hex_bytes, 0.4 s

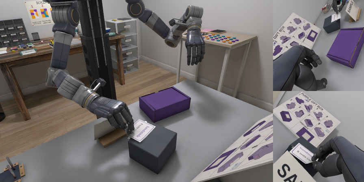R -43 380 422, 48 84 -27, 73 -55 -41, 0, tips 16 40 123, 25 51 126, 6 50 124, -10 40 60, -21 40 54. L 234 295 774, -2 99 -13, 15 14 98, 38, tips 15 -19 124, 21 -72 125, 4 -72 125, -12 -73 121, -28 -75 109. Base. Camera 473, -2 50 87, 100 5 0

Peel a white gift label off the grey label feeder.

8378A27307257FE801FFF8008008008008008008008008008018087F38008007EF800800800800800800B138017CD8018008328018008208018008208017FF824801800800800
